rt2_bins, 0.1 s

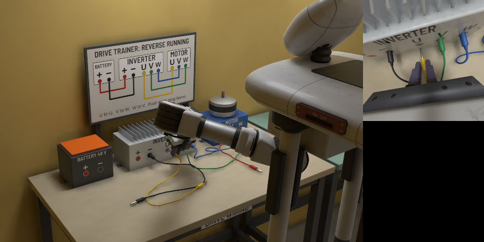R 828 -4 64, 50 -1 -87, -2 -100 0, 12. Base. Camera -596 982 942, 75 -53 -39, -58 -82 1

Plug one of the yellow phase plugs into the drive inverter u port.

0 128 128 128 128 128 128 254 128 128 128
